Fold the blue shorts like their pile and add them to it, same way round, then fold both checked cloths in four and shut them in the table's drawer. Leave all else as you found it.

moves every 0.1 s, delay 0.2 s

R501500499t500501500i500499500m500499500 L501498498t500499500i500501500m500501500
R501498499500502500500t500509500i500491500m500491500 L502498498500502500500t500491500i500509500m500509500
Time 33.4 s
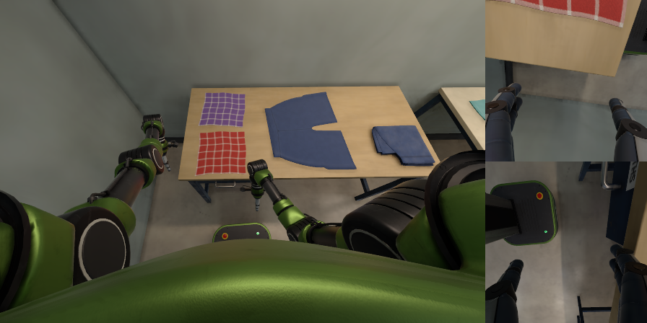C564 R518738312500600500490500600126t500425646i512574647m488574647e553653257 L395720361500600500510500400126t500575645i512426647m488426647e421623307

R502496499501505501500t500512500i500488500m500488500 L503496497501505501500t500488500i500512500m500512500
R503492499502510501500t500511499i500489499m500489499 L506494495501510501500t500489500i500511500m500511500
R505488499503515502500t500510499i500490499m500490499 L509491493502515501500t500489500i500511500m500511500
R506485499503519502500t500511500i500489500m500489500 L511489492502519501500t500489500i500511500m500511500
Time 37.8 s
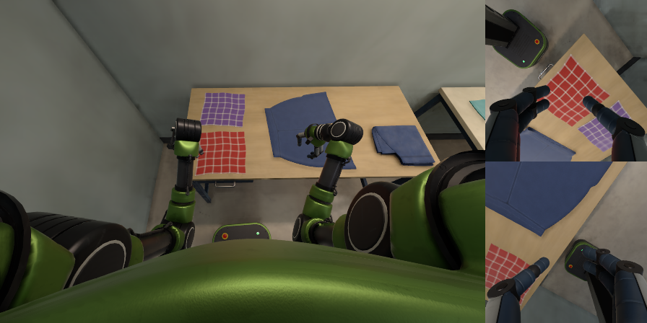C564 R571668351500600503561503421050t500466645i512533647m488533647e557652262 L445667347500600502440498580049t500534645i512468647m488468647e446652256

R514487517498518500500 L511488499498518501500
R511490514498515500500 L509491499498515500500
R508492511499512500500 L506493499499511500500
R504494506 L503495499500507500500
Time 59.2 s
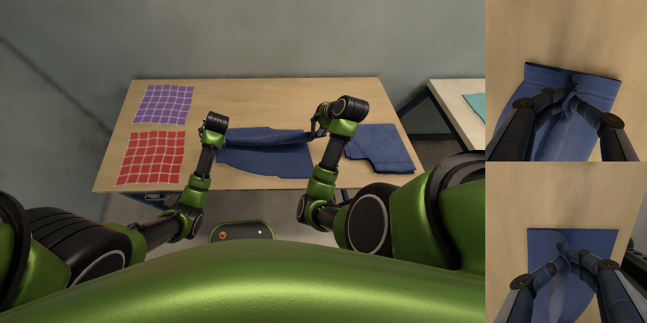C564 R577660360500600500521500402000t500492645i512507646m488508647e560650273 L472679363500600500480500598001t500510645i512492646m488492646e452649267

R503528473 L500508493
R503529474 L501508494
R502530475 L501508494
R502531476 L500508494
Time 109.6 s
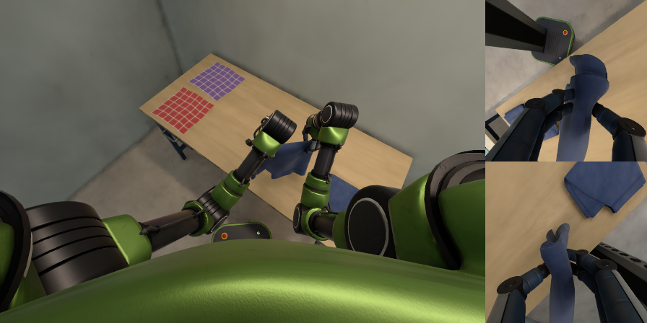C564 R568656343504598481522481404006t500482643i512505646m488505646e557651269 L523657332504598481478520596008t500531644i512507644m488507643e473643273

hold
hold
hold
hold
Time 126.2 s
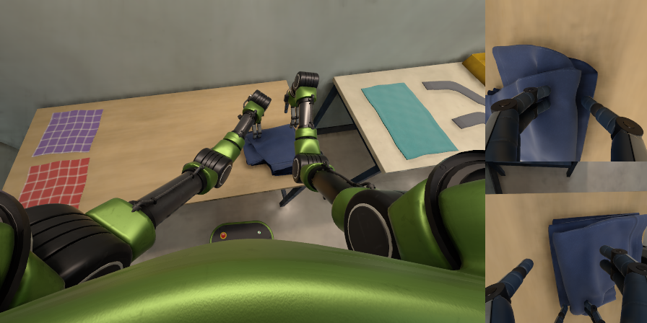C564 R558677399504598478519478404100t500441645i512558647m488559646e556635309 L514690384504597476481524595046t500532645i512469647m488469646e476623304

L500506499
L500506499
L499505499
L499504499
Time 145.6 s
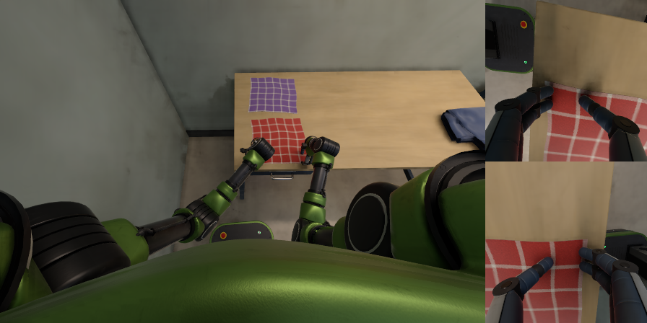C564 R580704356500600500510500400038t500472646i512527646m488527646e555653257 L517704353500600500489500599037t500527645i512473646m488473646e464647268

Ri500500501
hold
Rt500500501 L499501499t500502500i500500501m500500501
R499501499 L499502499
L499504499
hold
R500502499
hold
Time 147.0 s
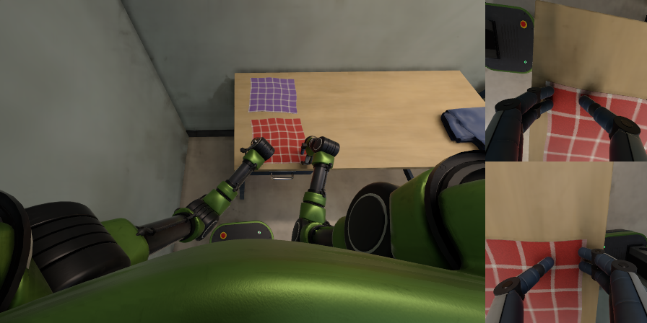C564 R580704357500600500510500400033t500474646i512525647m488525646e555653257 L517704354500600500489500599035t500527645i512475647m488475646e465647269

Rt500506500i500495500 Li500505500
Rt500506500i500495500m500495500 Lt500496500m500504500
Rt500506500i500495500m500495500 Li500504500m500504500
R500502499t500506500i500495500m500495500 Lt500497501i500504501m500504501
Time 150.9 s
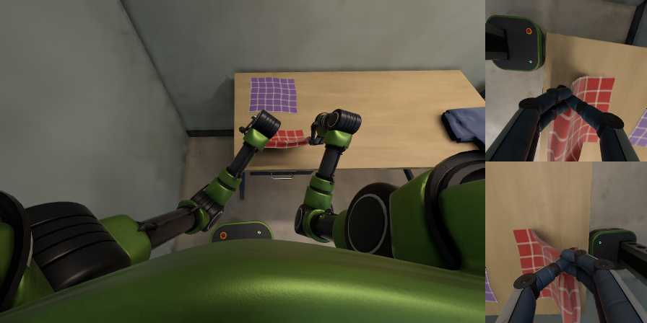C564 R579664360500600500510500400000t500498643i512502645m488502645e559651270 L516665357500600500492500600000t500509644i512499645m488498645e469643276

R499454496 L499454497
R499454496 L499455495
R499457495 L499456495
R499461494 L500461494
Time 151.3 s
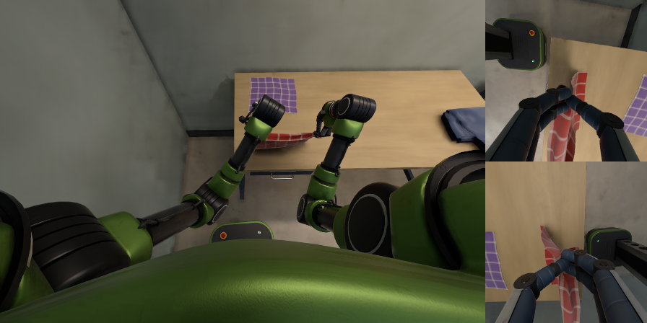C564 R579648359500600500510500400000t500498643i512502645m488502645e562649279 L516649356500600500492500600000t500509644i512499645m488498645e473640281

R500469494 L499469495
R500477495 L499477495
R499487497 L499487496
R499493498
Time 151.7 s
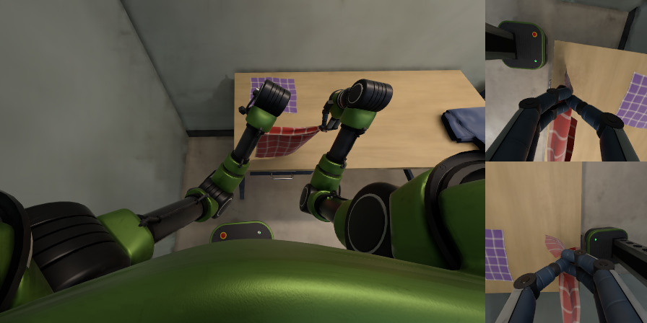C564 R579637357500600500510500400000t500498643i512502645m488502645e564646286 L516637354500600500492500600000t500509644i512499645m488498645e477637284

hold
hold
hold
hold
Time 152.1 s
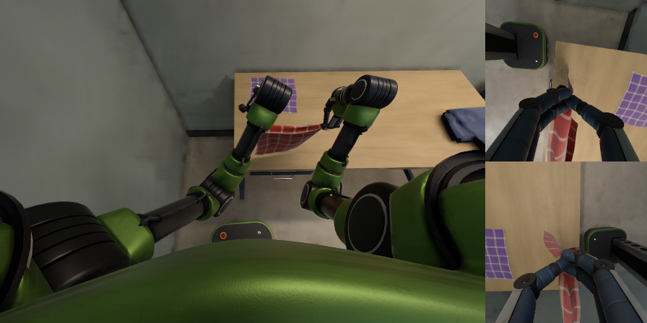C564 R579635357500600500510500400000t500498643i512502645m488502645e564646287 L516636354500600500492500600000t500509644i512499645m488498645e477636285

hold
R498500499
hold
hold
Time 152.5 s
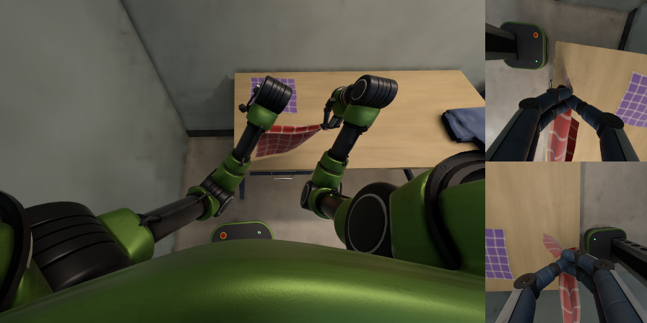C564 R579635357500600500510500400000t500498643i512502645m488502645e564646287 L516636354500600500492500600000t500509644i512499645m488498645e477636285

hold
R499499499
hold
hold
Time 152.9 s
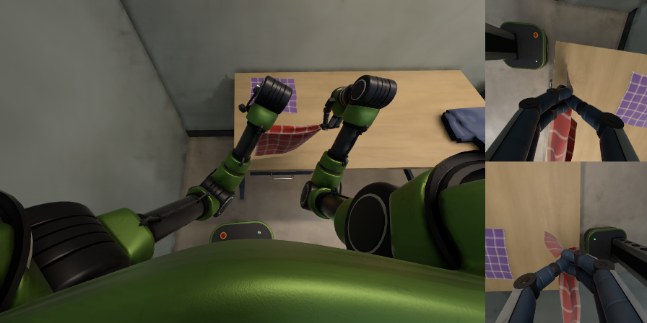C564 R579635357500600500510500400000t500498643i512502645m488502645e564646287 L516636354500600500492500600000t500509644i512499645m488498645e477636285

hold
hold
hold
hold
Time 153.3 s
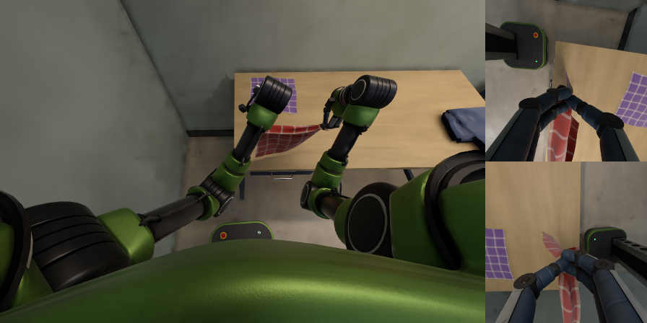C564 R579635357500600500510500400000t500498643i512502645m488502645e564646287 L516636354500600500492500600000t500509644i512499645m488498645e477636285

hold
hold
hold
hold
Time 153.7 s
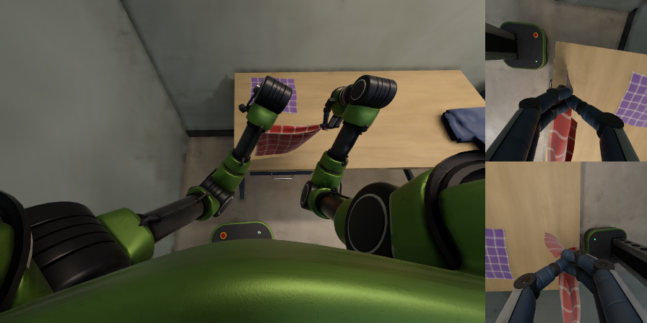C564 R579635357500600500510500400000t500498643i512502645m488502645e564646287 L516636354500600500492500600000t500509644i512499645m488498645e477636285

hold
hold
hold
hold
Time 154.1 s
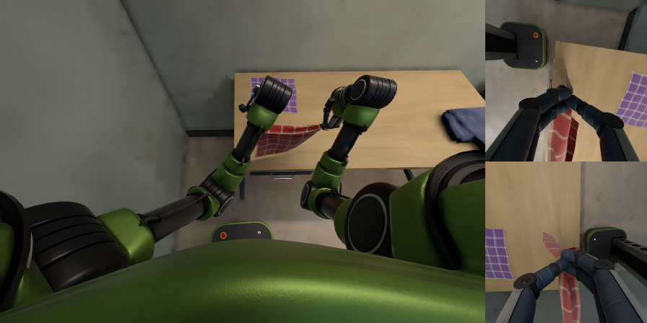C564 R579635357500600500510500400000t500498643i512502645m488502645e564646287 L516636354500600500492500600000t500509644i512499645m488498645e477636285

hold
hold
hold
hold
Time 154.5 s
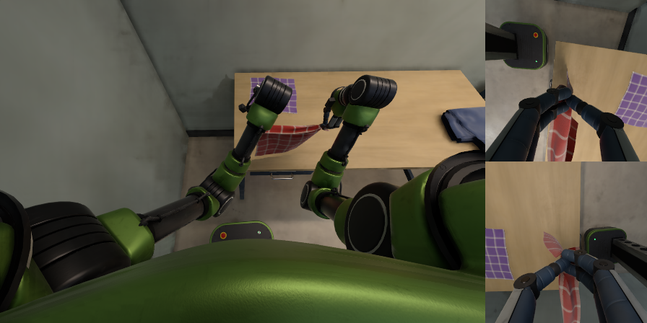C564 R579635357500600500510500400000t500498643i512502645m488502645e564646287 L516636354500600500492500600000t500509644i512499645m488498645e477636285

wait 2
R500503496 L499503497
R501508494 L498507495
R501517493 L498515494
R501523496 L498521496
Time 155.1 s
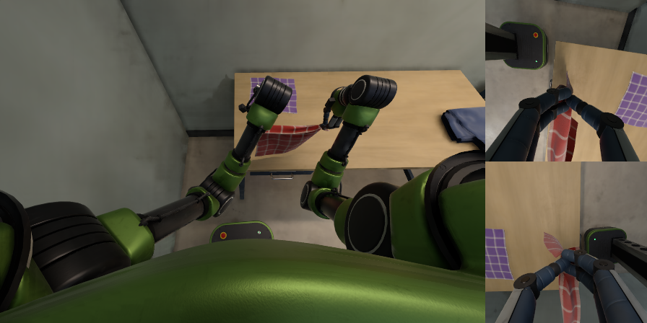C564 R579636357500600500510500400000t500498643i512502645m488502645e564646286 L516637354500600500492500600000t500509644i512499645m488498645e477637284

R500526502 L497526503
R499525511 L497525511
R498522519 L497522519501500500500
R498518524501500500500 L497518524
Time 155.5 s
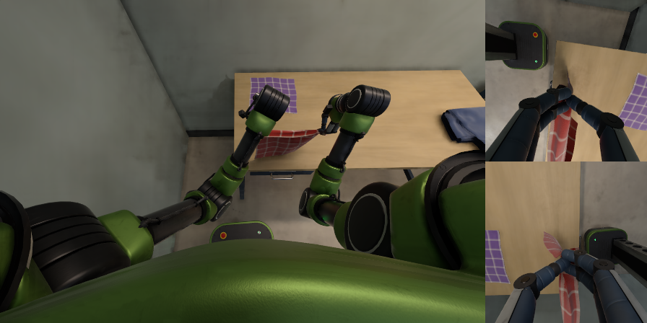C564 R580644357500600500510500400000t500498643i512502645m488502645e562649280 L516644354500600500492500600000t500509644i512499645m488498645e474639282

R497513527502500500500 L496514527502500500500
R497509528503500500500 L496510528502500500500
R497507528 L496507529503500500500
R497507528503500500500 L496506529503500500500
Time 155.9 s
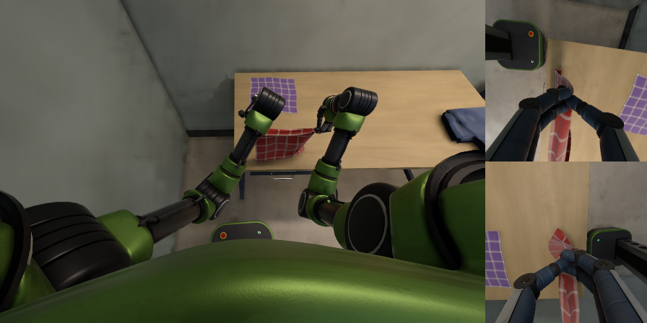C564 R579650365500600501510501400000t500498643i512502645m488502645e562648283 L515650362500600501492499600000t500509644i512499645m488498645e473638284

R497507529503500500500 L496507529504500500500
R497509529504500500500 L496509529504500500500
R497509528504500500500 L496509529504500500500
R497510527504500500500 L496510529504500500500
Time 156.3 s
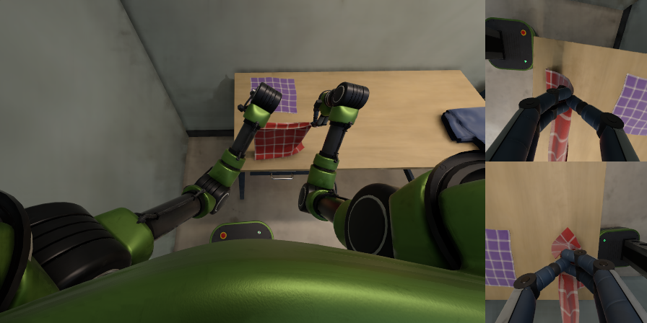C564 R578653376500600503510503401000t500498643i512502645m488502645e562646287 L514653373500600504492496600000t500509644i512499645m488498645e473636288

R497510525504500500500 L496509527504500500500
R497509523504500500500 L497508524504500500500
R497507518 L497506518
R498504513503500500500 L497504513503500500500
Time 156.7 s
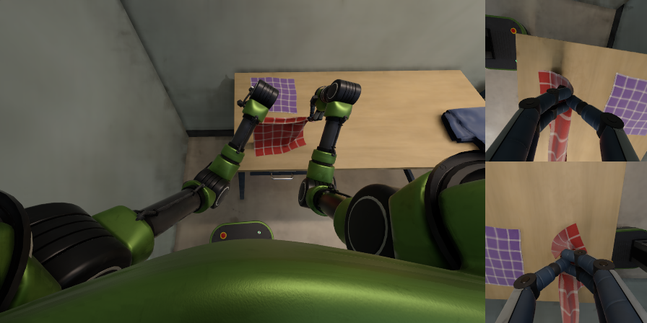C564 R577657386499600507510507401000t500498643i512502645m488502645e562645291 L513657383499600507492493599000t500509644i512499646m488498645e473634292

L498502507
R499500502
hold
hold
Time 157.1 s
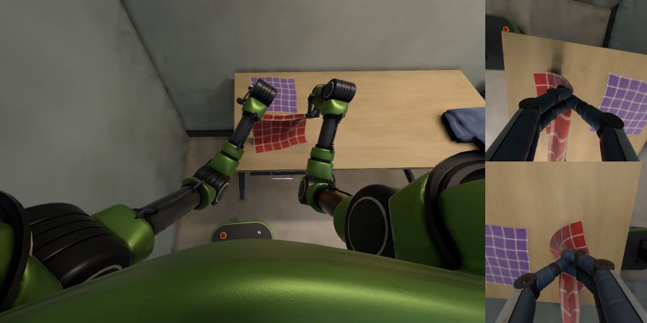C564 R576659390499599510510510401000t500498643i512502645m488502645e562644292 L513659387499599510492490599000t500509644i512499646m488498645e473633293

hold
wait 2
R499500503 L499500500
R499502507501499500500 L499502502501499500500
R498504515502498500500 L499505504502497501500
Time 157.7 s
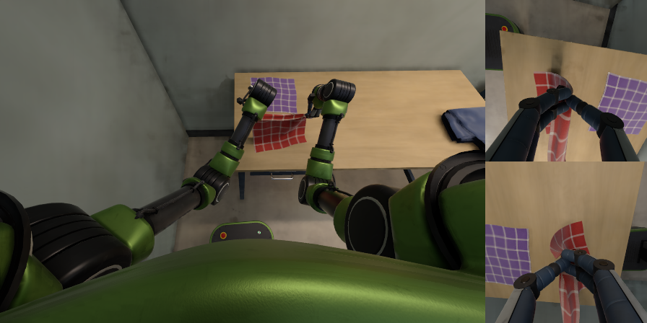C564 R576659391499599510510510401000t500498643i512502645m488502645e562644292 L513659388499599510492490599000t500509644i512499646m488498645e473633293

R498507520502497500500 L499507506502496501500
R498508523503496500500 L499509506503496501500
R497509524503496500500 L499509507503496500500
R497510524503496500500 L498511507503495500500
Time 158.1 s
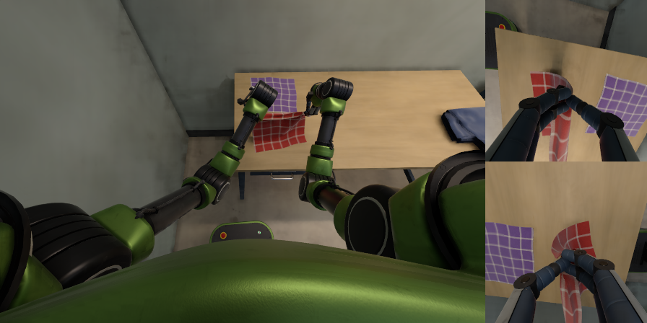C564 R576662397498599512513512402000t500498643i512502645m488502645e563642295 L513662390498599512488487599000t500509644i512499646m488498645e474632293

R497510524503496500500 L498511508503495500500
R497511523504496501500 L498512509503495500500
R497512522504495501500 L499512510504495500500
R498514522504495500500 L498513510504494501500
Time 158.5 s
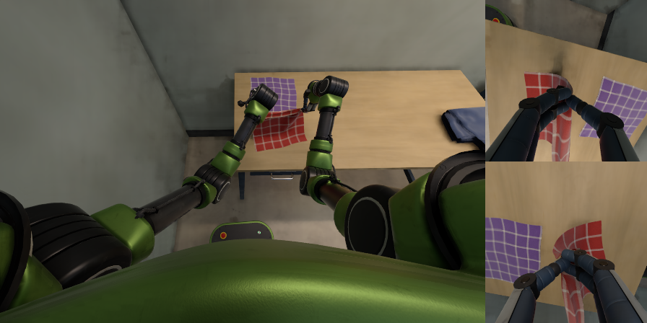C564 R575666406497599515518516403000t500498643i512502645m488502645e563640300 L512666393497599516483484597000t500509644i512499646m488498645e474632294

R498515521504495500500 L498515511504494501500
R497516520504496500500 L497517512503496501500
R497517519504498500500 L497518513503498500500
R496519517 L495519514503499500500
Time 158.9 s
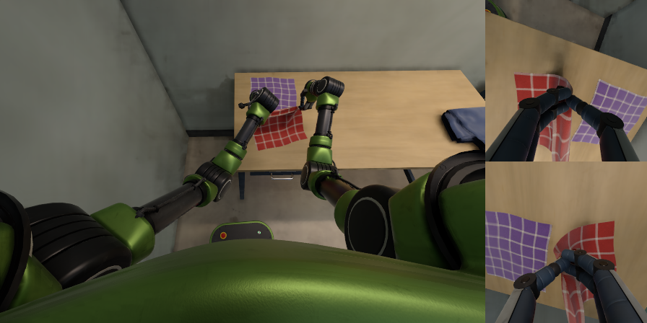C564 R574671414495598519523520405000t500498643i512502645m488502645e564638304 L512671398495598519477480595000t500509644i512499646m488498645e475630295

R496520516503500500500 L495520515
R495520514 L494521515502500500500
R496522511502500501500 L495522512502500500500
R498522503 L496523504
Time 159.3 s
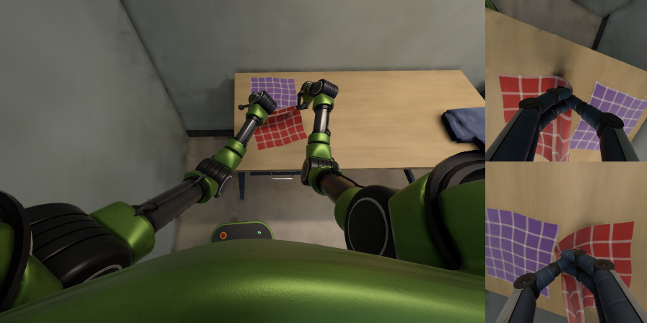C564 R573679421495597522524522406000t500498643i512502645m488502645e564636307 L511679403494597522476477594000t500508644i512499646m488498645e476628298

R501521494 L499522495
R503516484499500499500 L501517485499500500500
R504511477497500499500 L503511478497500499500
R505507474496500498500 L504506474495500499500
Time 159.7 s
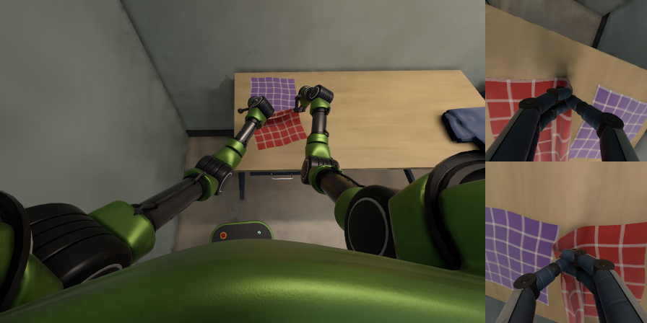C564 R573686420494597522524523406000t500498643i512502645m488502645e564636305 L511686403494597523476477594000t500508644i512499646m488498645e476628298

R506505473495500498500 L504506472494500499500
R506506473494500498500 L505506473494500499500
R505507474494500499500 L504508474494500499500
R505510475494500499500 L505510475494500498500
